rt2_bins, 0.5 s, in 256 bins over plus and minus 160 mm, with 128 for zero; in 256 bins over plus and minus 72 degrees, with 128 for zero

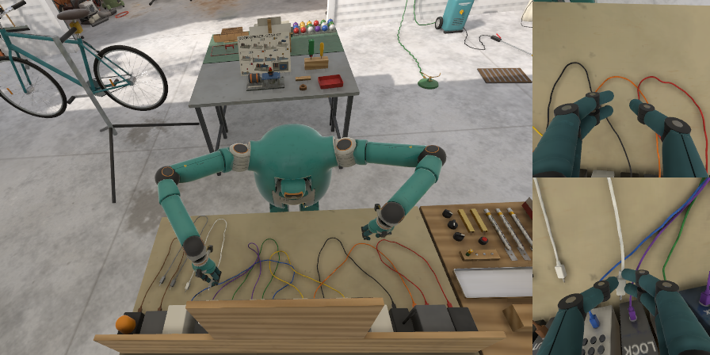R 520 -347 934, 11 4 -99, 15 99 6, 5, tips 0 -12 145, 12 9 146, -12 11 147. L 371 310 994, -22 -5 -97, -1 100 -5, 22, tips 0 20 146, 12 -18 147, -12 -19 146. Base. Camera 974 -5 2038, -67 -9 -74, -2 99 -10

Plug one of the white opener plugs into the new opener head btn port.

0 137 233 147 128 129 138 255 128 128 128 128 128 128 128 128 128 128 128 128 128 128 128 211 128 128 128 128 128 128 128 128 128 128 128 128
